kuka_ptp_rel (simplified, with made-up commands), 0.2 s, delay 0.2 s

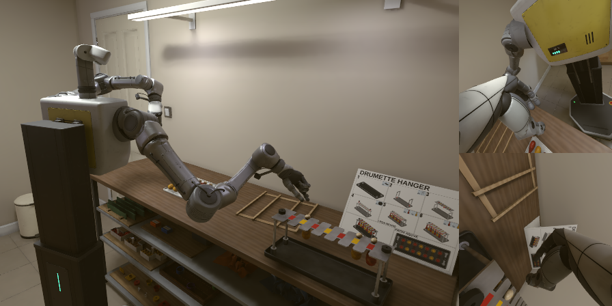R joints -19 50 29 107 9 -81 -13, 294 -831 204, -44 -67 -60, 90 -38 -24, 16, tips 15 28 135, 16 74 135, 7 47 80, -11 44 71. L joints 97 40 -66 121 132 -65 -45, 373 -67 388, 0 0 -100, 79 61 0, 35, tips 14 -25 134, 25 -77 136, 7 -76 135, -11 -44 71. Torso joints 874. Base. Camera -832 -964 691, 89 36 -27, 38 -92 2

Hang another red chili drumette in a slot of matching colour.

R: PTP_REL {A1 -0.20, A2 -0.03, A3 -1.63, A4 5.08, A5 6.33, A6 0.55, A7 -3.19}
R: GRIP(16.1)
